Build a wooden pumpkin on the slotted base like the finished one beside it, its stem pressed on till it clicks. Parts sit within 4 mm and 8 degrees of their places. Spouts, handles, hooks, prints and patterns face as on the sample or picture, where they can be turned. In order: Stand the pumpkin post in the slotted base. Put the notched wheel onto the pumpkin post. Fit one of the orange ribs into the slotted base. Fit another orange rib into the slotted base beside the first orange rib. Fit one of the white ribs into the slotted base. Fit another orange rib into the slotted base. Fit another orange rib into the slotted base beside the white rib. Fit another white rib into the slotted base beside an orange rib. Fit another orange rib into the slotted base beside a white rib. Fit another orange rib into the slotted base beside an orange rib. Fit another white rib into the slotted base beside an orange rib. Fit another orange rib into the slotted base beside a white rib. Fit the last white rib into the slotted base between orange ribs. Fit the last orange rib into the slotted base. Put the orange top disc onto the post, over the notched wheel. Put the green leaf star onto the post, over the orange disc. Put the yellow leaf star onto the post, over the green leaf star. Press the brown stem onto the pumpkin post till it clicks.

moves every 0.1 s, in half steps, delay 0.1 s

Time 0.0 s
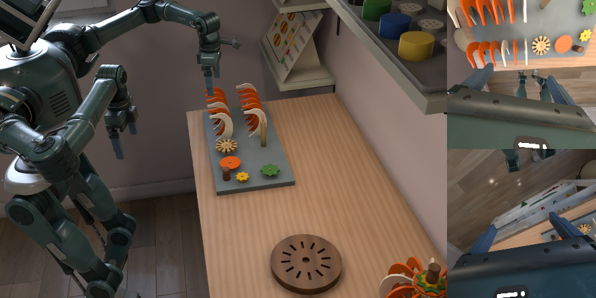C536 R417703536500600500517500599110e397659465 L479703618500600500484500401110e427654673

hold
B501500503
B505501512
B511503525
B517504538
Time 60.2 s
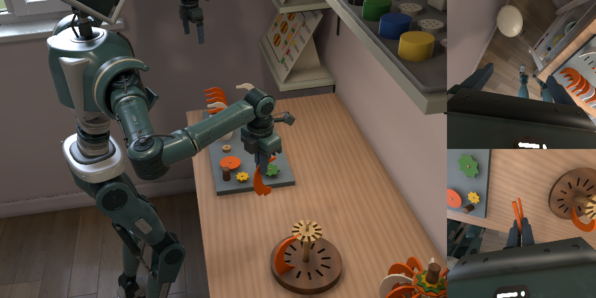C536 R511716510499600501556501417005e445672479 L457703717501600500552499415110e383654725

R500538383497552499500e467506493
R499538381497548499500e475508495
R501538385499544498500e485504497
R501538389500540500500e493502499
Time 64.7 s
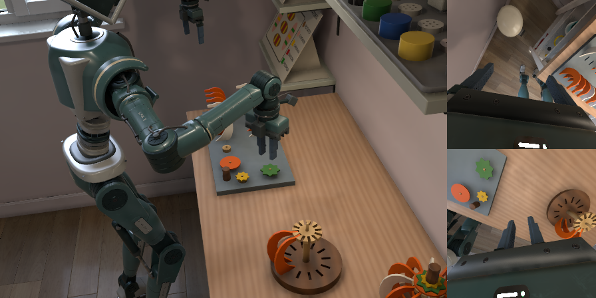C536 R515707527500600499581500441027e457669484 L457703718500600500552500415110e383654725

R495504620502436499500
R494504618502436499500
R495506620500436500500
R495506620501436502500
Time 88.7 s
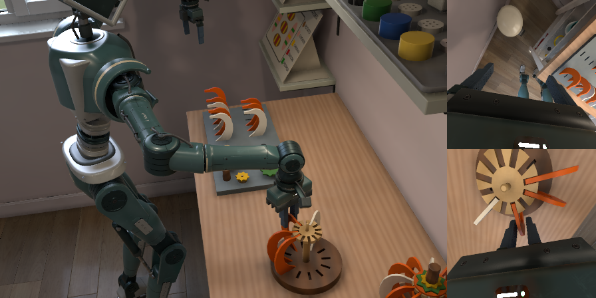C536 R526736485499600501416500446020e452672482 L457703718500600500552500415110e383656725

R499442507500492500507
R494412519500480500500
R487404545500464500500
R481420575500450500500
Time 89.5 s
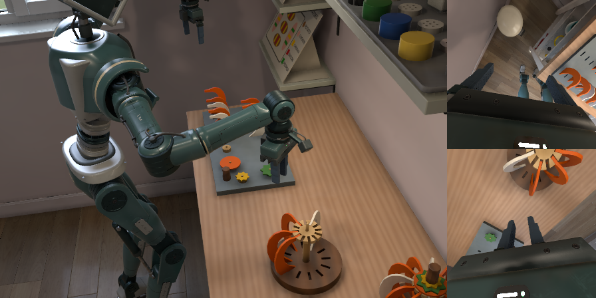C536 R520709507500600500455500411027e452671482 L457703717500600500552500415110e383656725

R471484612501426502500
R472490610500426500500
R471492608500424500500
R471494608501422502500
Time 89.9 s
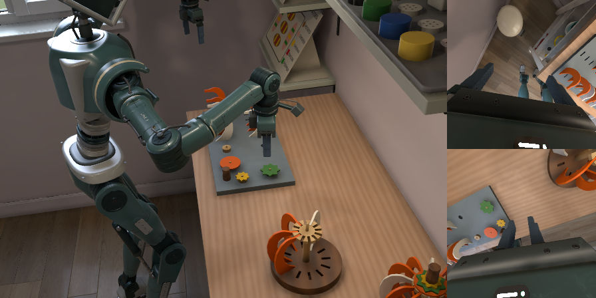C536 R514706528500600499500499400027e457670484 L457703718500600500552500415110e383656725

R471496608501420502500
R472498607502420499500
R472500607502420499500
R474502606500420500500e560484550
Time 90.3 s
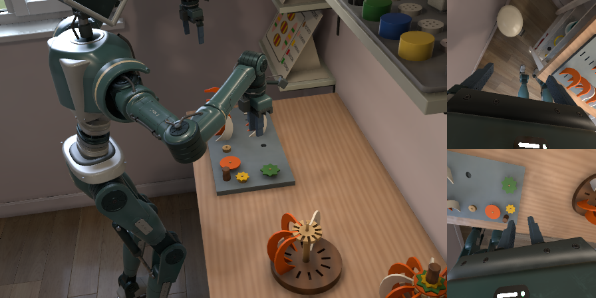C536 R508705550500600499556499417027e467668490 L457703718500600500552500415110e383656725

R473504604501420502500e561484556
R472504605501418502500e559480562
R472506605500418500500e560484572
R473506604502420499500
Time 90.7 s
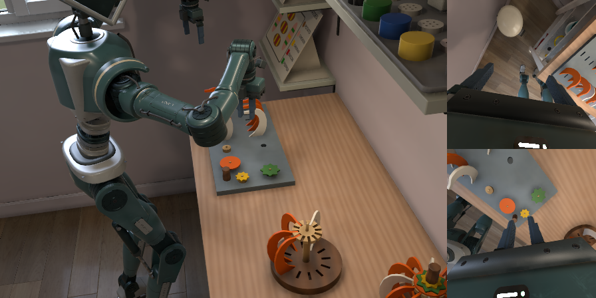C536 R501706575500600499595500470027e484664507 L457703717500600500552500415110e383656725

R472510605503420501500
R472510605501420502500
R472512605500420500500
R472514605500422500500
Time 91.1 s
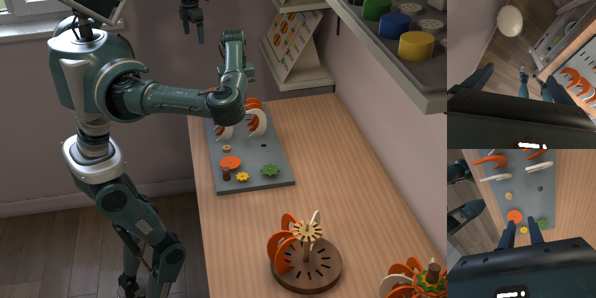C536 R496708594500600500598500521027e492663521 L457703717500600500552500415110e383656725

R472514605502422499500
R470516606502424499500
R471516608500426500500e515500610
R471520608500428500500e506498610
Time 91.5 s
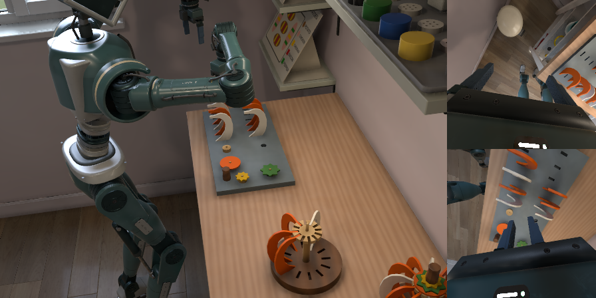C536 R490711617500600500570500571027e499664543 L457703717500600500552500415110e383656725

R472522610500430500500e498506612
R470526611500432500500e489514609
R470530611502436499500
R472538605502442499500
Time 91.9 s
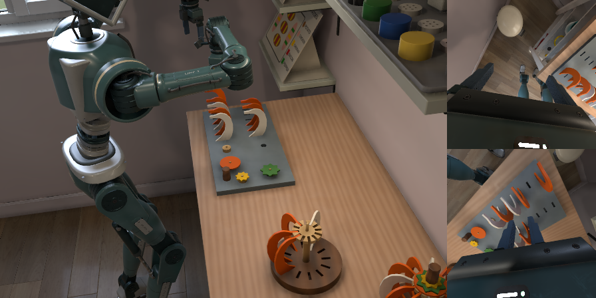C536 R483715640500600499526501597027e498665567 L457703718500600500552500415110e383656725

R477538589500452500500
R486538559500466500500
R494528528502482499500
R500514509
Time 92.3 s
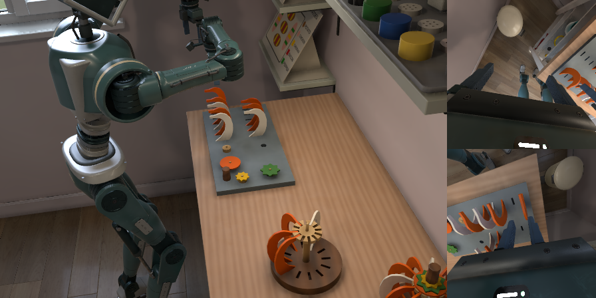C536 R478723658499600498491501600027e493669586 L457703718500600500552500415110e383656725

hold
hold
hold
R500520500
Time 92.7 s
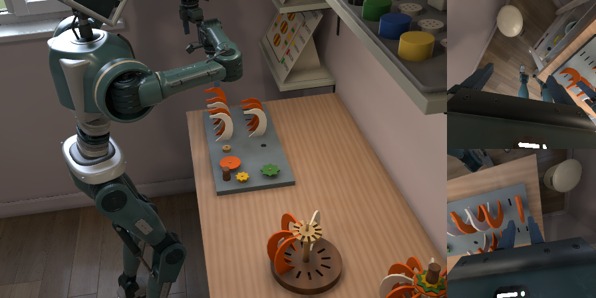C536 R478725660500600500488500599027e492670587 L457703718501600500552500415110e383656725

R500540500500500500495
R500552500
R501550502
R500538500
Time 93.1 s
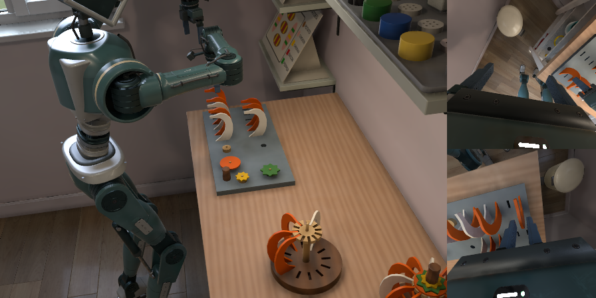C536 R478735660500600499488501599022e492675587 L457703718500600500552500415110e383656725

R500522500500500500478
hold
hold
hold
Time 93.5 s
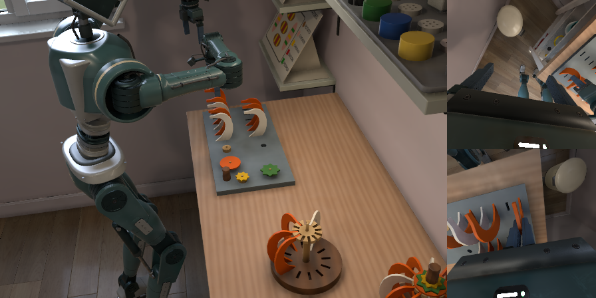C536 R478738660500600499488501599006e492676587 L457703718500600500552500415110e383656725

R500496500
R500478500
R502452499500504500500
R503418492500522500500
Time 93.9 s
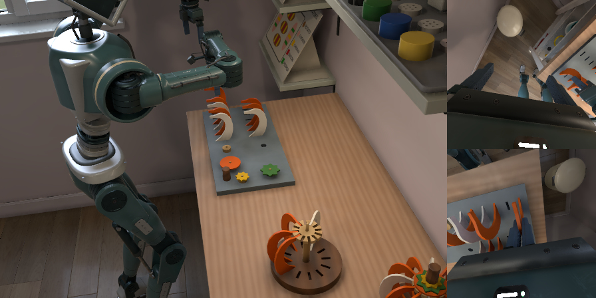C536 R478733660500600499489501599005e492674587 L457703718500600500552500415110e383656725

R505394484501542502500
R511386465501558502500
R519396445500566500500
R526414425500572500500
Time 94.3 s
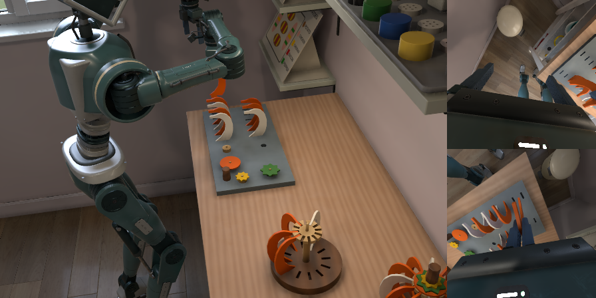C536 R480713654500600500521500598005e494665583 L457703718501600500552499415110e383656725

R530432410498576501500
R534452401498578501500
R536468396500580500500
R535480394501584502500e504486392
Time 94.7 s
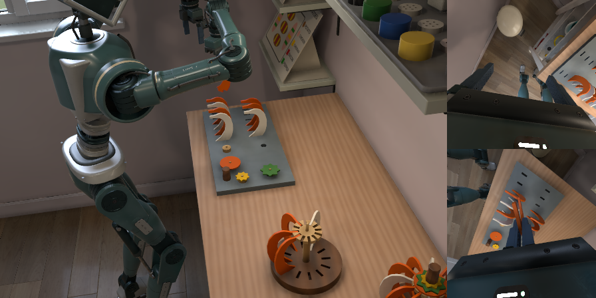C536 R487699632500600500575500567005e499658560 L457703718501600500552499415110e383656725

R535488394499586503500
R536494396498586501500
R537500395498586501500
R537506397498588501500
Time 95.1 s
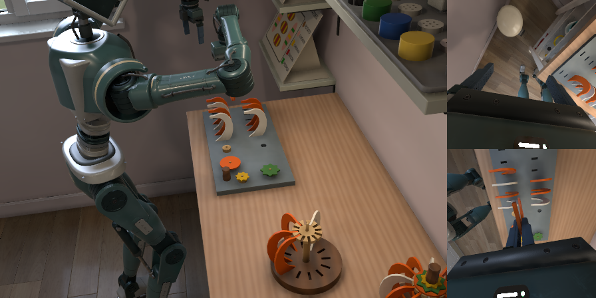C536 R494697613500600500598500518005e498657542 L457703718501600500552499415110e383656725

R535510398498588501500
R535514398499588498500
R535516398500590500500
R535518398498590501500
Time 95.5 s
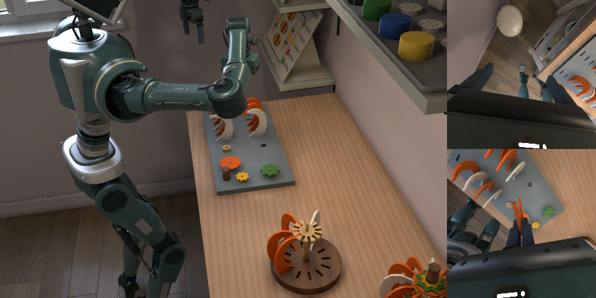C536 R502700589500600500585500447005e490661517 L457703718501600500552499415110e383656725

R533520399498590501500
R534522401500590500500
R534522401500588500500
R533524399498588501500
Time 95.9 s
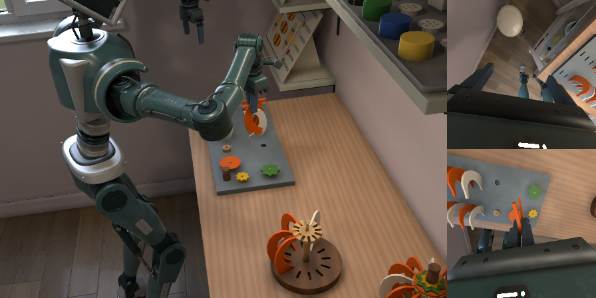C536 R509704570500600500542500409005e482664504 L457703718501600500552499415110e383656725

R533528399498588501500
R535530398500588500500
R535530398500586500500
R535530398498584501500
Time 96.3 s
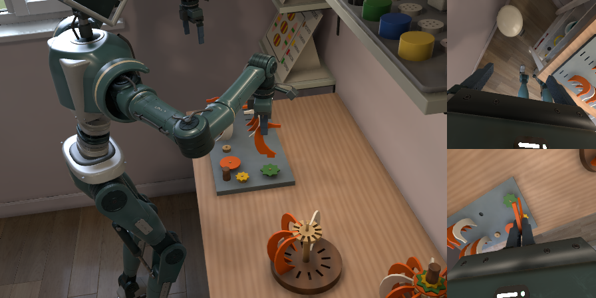C536 R517711546499600501471500404005e468669491 L457703717501600500552499415110e383656725

R534534397497582499500
R534536397499580498500
R533536395500578500500
R535538394500576500500
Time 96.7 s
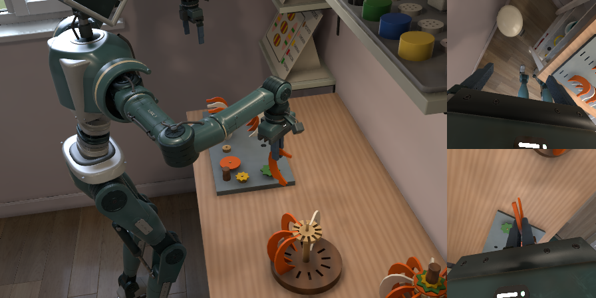C536 R523717527499600500427500431005e462670487 L457703718501600500552499415110e383656725

R537540393500574500500
R537542393500568500500e495508498 Le498500501
R534540397497560499500
R527532418497546499500
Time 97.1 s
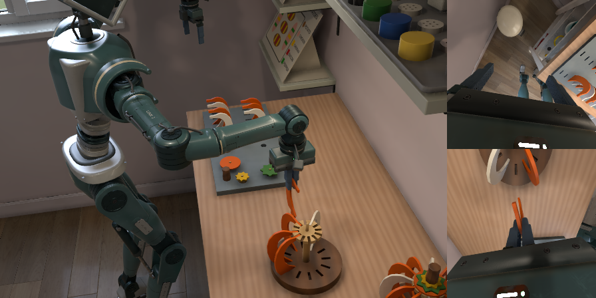C536 R531726505499600501403499477005e459670485 L457703718501600500552499415110e383656725

R519524445498530501500
R511512474499514498500
hold
hold
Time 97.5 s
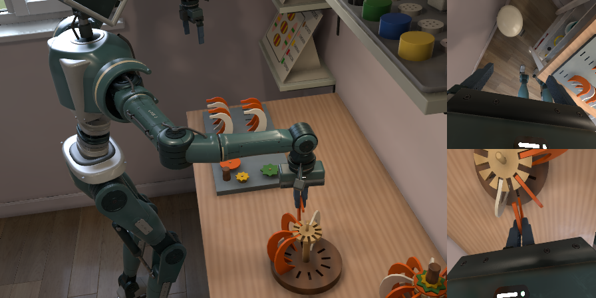C536 R534730494499600500400499497005e461671486 L457703718500600500552500415110e383656725

hold
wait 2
R501498502
hold
hold
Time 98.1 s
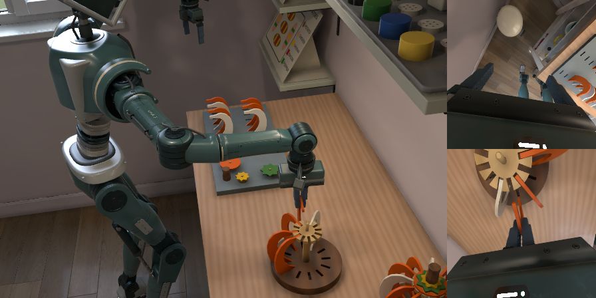C536 R534730495499600500400500496005e461671486 L457703718500600500552500415110e383656725

hold
R501500484
R502502470
R500506466
R501508472
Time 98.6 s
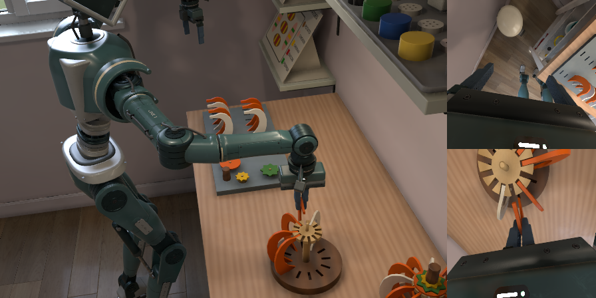C536 R535730492499600500400499496005e461671486 L457703718500600500552500415110e383656725

R500508482
R501508493
R499512498
R500514500
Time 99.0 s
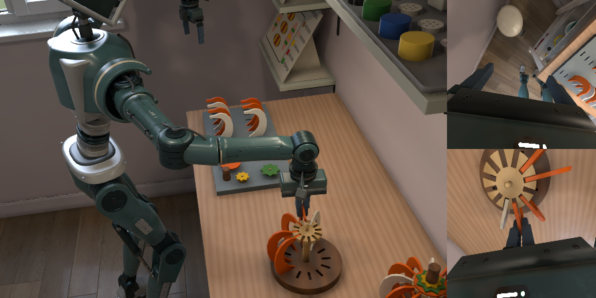C536 R535732488500600500400500496005e461671486 L457703718500600500552500415110e383656725

R500514500
R500512500
R500510500
R500508500
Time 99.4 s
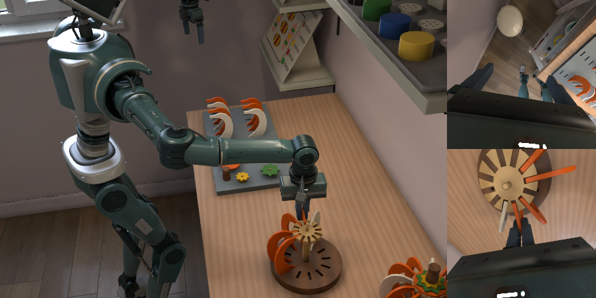C536 R535735488499600500400499496005e461671486 L457703718500600500552500415110e383656725

hold
R500502500
hold
hold
hold
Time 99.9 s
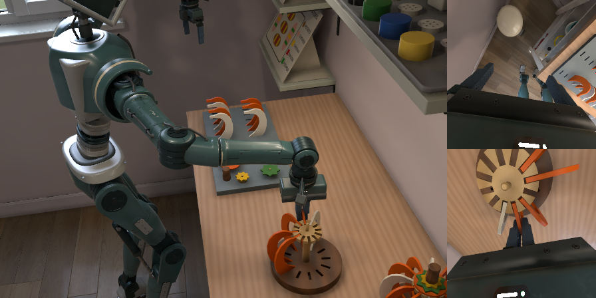C536 R535736488499600500400499496005e461671486 L457703718500600500552500415110e383656725

hold
R500500500500500500515
hold
hold
hold
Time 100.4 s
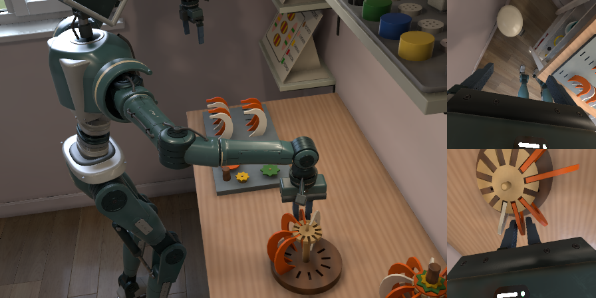C536 R535736488499600500400500496020e461671486 L457703718500600500552500415110e383656725

R500488500
R500468500
R498442513500490500507
R493420535501470502500
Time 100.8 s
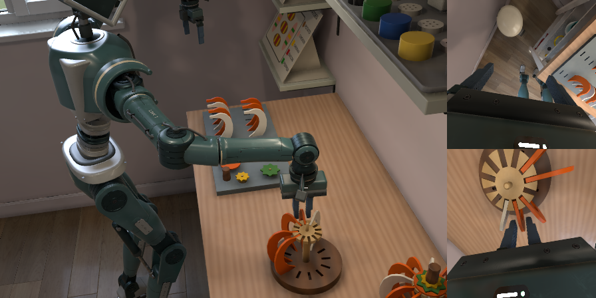C536 R535731488499600500400499496020e461671486 L457703717500600500552500415110e383656725

R490418562501450502500
R487436588500434500500
R485456605500426500500
R485470609500420500500
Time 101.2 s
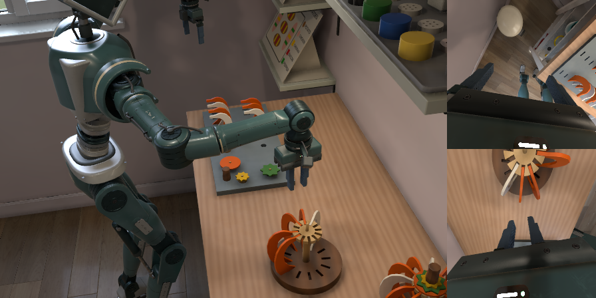C536 R532715505499600500413500451027e461670486 L457703718500600500552500415110e383656725

R484476608500416500500
R483480606500414500500
R483484606501412502500
R484486603501410502500
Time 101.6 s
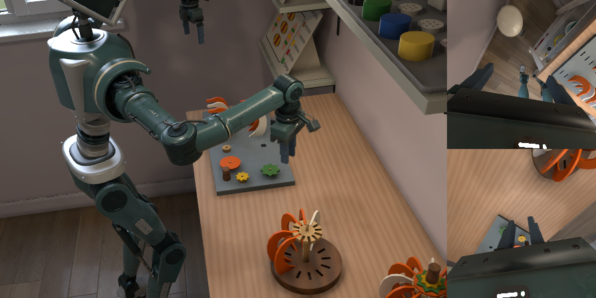C536 R529711525500600499451499413027e464669488 L457703717500600500552500415110e383656725

R483486601500408500500
R485488600502408499500e538486530 Le502500499
R485490600502406499500
R486488598500406500500
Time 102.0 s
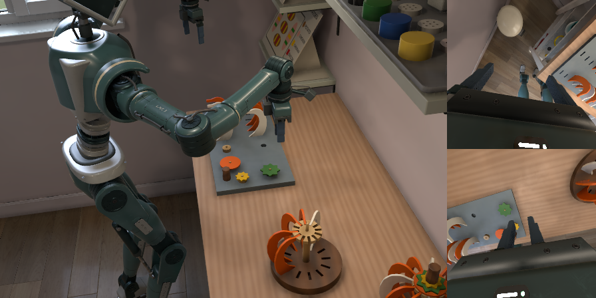C536 R525708546500600500516500401027e472668494 L457703718500600500552500415110e383656725

R483492597500406500500
R486492598500406500500
R486494598500404500500e544486554
R484494599500404500500e542482559
